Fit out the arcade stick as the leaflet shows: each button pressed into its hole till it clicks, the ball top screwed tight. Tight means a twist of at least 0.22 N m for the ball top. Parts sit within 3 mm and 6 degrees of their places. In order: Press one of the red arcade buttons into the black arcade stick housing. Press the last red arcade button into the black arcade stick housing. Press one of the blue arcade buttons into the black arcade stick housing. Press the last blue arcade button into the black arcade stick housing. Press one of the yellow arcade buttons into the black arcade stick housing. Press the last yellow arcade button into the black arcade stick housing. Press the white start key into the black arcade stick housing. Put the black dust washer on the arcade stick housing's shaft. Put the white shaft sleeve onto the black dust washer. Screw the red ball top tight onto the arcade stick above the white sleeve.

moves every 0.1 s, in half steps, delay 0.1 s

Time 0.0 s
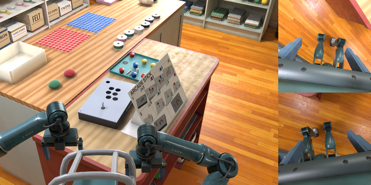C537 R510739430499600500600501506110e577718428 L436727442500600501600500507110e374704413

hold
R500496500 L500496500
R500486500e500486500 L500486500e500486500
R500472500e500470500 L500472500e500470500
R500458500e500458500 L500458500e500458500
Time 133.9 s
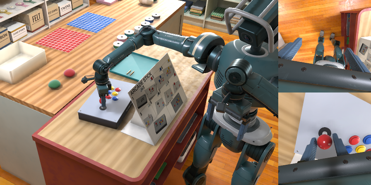C537 R457759562500600500469500595041e513685608 L572677433499600500434500575110e633654402

R500500500500520500500
R500500500500560500500
R500500500500590500500
R500500500500604500500
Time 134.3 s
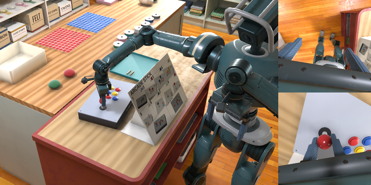C537 R457759562499600500478500598032e513685608 L572677433499600500434500575110e633654402

R500500500500606500500
R500500500500606500500
R500500500500606500500e498496499
R500500500500606500500
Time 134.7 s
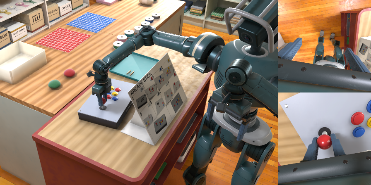C537 R457759562500600500552500585032e513685608 L572677433499600500434500575110e633654402

R500500500500606500500
R500500500500606500500
R500500500500606500500
R500500500500606500500
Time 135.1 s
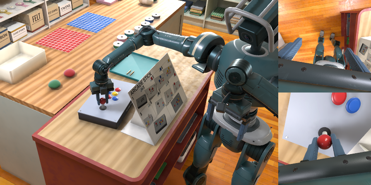C537 R457759562500600500597500525032e513685608 L572677433499600500434500575110e633654402

R500500500500606500500
R500500500502606501500
R500500500502606501500
R502500501500606503500
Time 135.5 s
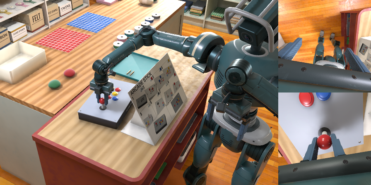C537 R457759562500600500587500450032e513685608 L572677433499600500434500575110e633654402

R502500501500606503500e499494502
R502500501500606500500
R502500501500606500500
R500500500500608500500
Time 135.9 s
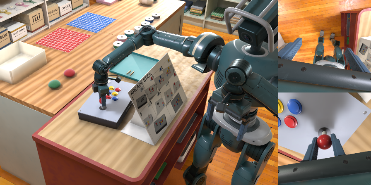C537 R456759562500600500527500404032e513685608 L572677433499600500434500575110e633654402

R501500498500608500500
R501500498500606500500
R501500498500606500500
R501500498500606500500
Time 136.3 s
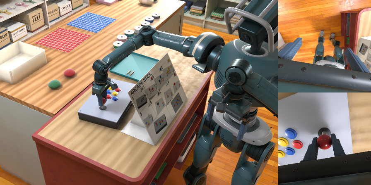C537 R456759562500600500452500412032e513685608 L572677433499600500434500575110e633654402

R501500498500606500500
R501500498500606500500
R501500498500606500500
R501500498500606500500
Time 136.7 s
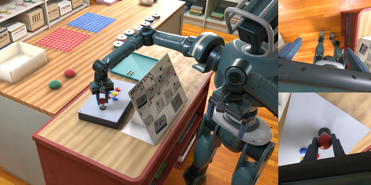C537 R457759562500600500404500471032e513685608 L572677433499600500434500575110e633654402

R501500498499602502500e497494500
R501500498499582502500
R500500500500558500500
R500500500502532501500
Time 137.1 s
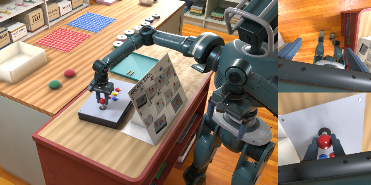C537 R457759562500600500408500540032e513684608 L572678433499600500434500575110e633654402

hold
hold
hold
R500500500500488500514
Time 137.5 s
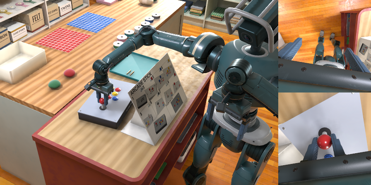C537 R457759562500600500415500552032e513685608 L572677433499600500434500575110e633654402

R500500500500468500509
R500500500502438501500
R500500500502410501500
R500500500500398500500
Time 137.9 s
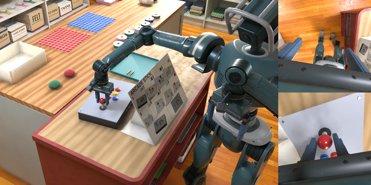C537 R457759562500600500405500531041e513685608 L572677433499600500434500575110e633654402

R500500500500394500500
R499500502500394500500
R500500500500394500500
R500500500500394500500
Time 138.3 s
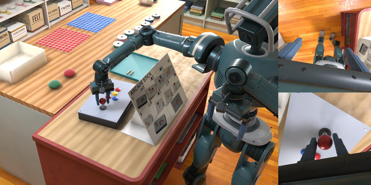C537 R457759562499600500410499457041e513685608 L572677433499600500434500575110e633654402

R500500500500394500500
R499500502500394500500
R500500500500394500500
R500500500500394500500
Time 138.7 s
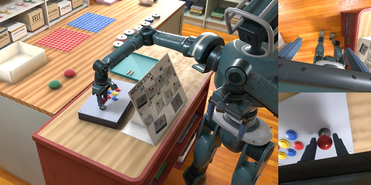C537 R457759562499600500466500406041e513685608 L572677433499600500434500575110e633654402

R500500500502394501500
R500500500502394501500e496492499
R500500500500394500500
R498498499500394500500
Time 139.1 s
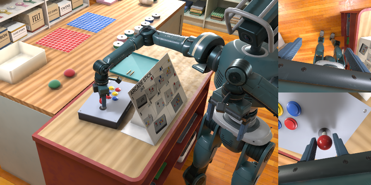C537 R457760562499600500541501409041e513685608 L572677433499600500434500575110e633654402

R502502501501394498500
R500500500501394498500
R500500500500394500500
R500500500500394500500
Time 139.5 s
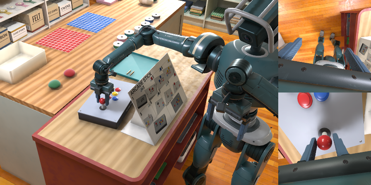C537 R457759562499600500593501464041e513684608 L572677433499600500434500575110e633654402

R500500500500394500500
R500500500501394498500
R500500500501394498500
R500500500500394500500
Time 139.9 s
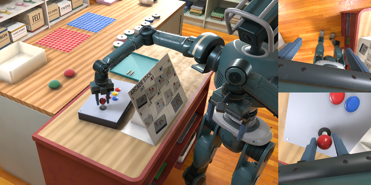C537 R457759562499600500592501539041e513685608 L572677433499600500434500575110e633654402

R500500500500394500500
R500500500500394500500
R500500500500394500500
R500500500500394500500
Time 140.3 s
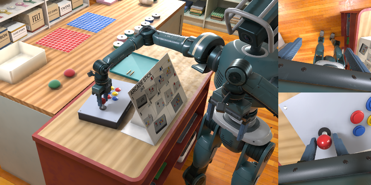C537 R457759562499600500538500592041e513685608 L572677433499600500434500575110e633654402

R500500500501398498500
R500500500501418498500
R498500499500444500481
R500500500500482500500
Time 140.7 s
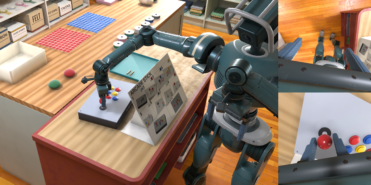C537 R457759562500600500469500595041e513685608 L572677433499600500434500575110e633654402

R500500500500518500500
R500500500500560500500e498494499
R500500500500590500500
R500500500500604500500
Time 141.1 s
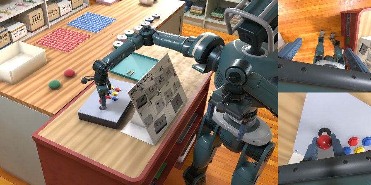C537 R457759562500600500478500598032e513685608 L572677433499600500434500575110e633654402

R500500500500606500500
R500500500499606502500
R500500500499606502500
R500500500500606500500
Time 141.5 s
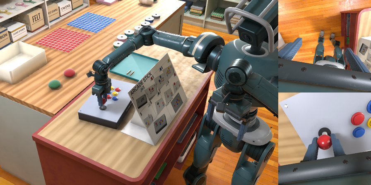C537 R457759562500600500552500586032e513685608 L572677433499600500434500575110e633654402

R500500500500606500500
R500500500499608502500
R500500500499606502500
R500500500499606502500
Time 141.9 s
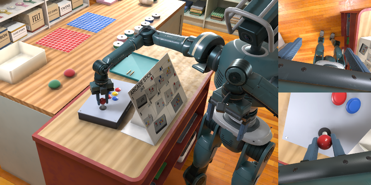C537 R457759562500600500597500525032e513685608 L572677433499600500434500575110e633654402

R500500500499606502500
R500500500499606502500
R500500500500606500500e497492500
R500500500502606501500
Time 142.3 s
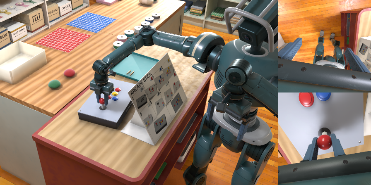C537 R457760562500600500587500450032e513685608 L572677433499600500434500575110e633654402

R500500500502606501500
R500500500500606500500
R500500500500608500500
R500500500502606501500
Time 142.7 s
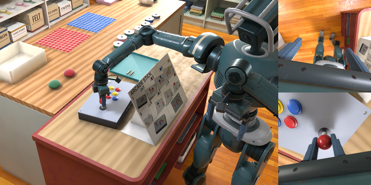C537 R457760562500600500527500404032e513684608 L572677433499600500434500575110e633654402

R500500500502606501500
R500500500500606500500
R500500500500606500500
R500500500500606500500
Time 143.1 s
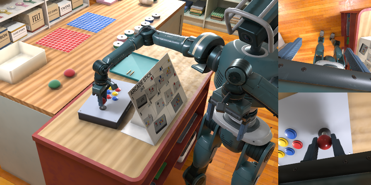C537 R457760562500600500452500412032e513685608 L572677433499600500434500575110e633654402

R500500500500606500500
R500500500500606500500
R500500500500608500500
R500500500499606502500
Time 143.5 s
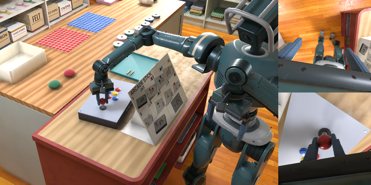C537 R457760562500600500404500471032e513685608 L572677433499600500434500575110e633654402

R500500500500602503500
R500500500502584501500
R500500500500560500500
R500500500499532502500
